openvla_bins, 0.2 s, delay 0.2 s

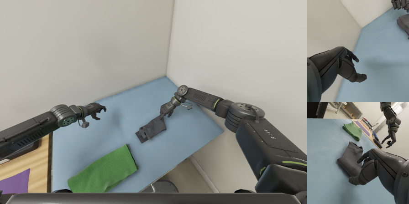R 73 100 695, -15 69 70, -87 24 -42, 31, tips 13 9 104, 13 70 105, 6 37 63, -8 34 55, -18 33 50. L -295 71 628, 7 51 86, -42 79 -44, 28, tips 13 -12 105, 13 -67 105, 5 -36 63, -8 -34 56, -18 -33 50. Base. Head 0 50. Camera 834, 0 -64 -77

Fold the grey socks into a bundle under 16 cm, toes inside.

128 133 134 128 128 128 99 128 128 128 128 128 128 128 128 128 128 128 128 128 128 128 128 128 128 128 128 128 87 128 128 128 128 128 128 128 128 128 128 128 128 128 128 128 128 128 128 128 128
